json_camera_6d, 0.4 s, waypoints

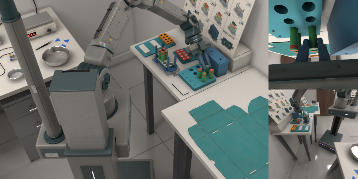R 342 -111 1554, 39 92 4, 87 -38 31, 18. Base. Camera 1899, -6 -71 -70
{"arm": {"position": [0.342, -0.111, 1.554], "rotation": [-0.300, 0.083, 0.950, 0.870, -0.384, 0.308], "gripper": 0.018}, "base": [0.000, 0.000, 0.000]}

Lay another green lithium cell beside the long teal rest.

{"arm": {"position": [0.342, -0.119, 1.547], "rotation": [-0.300, 0.083, 0.950, 0.870, -0.384, 0.309], "gripper": 0.000}, "base": [0.000, 0.000, 0.000]}
